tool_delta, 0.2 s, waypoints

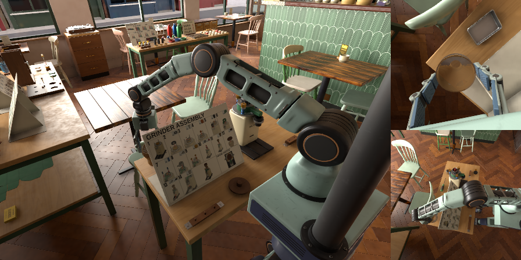R -227 633 790, 1 100 0, 100 -1 9, 89. Base. Camera 734, -2 57 82, 100 3 0

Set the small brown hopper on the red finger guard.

R502505479499500500490 B500499500
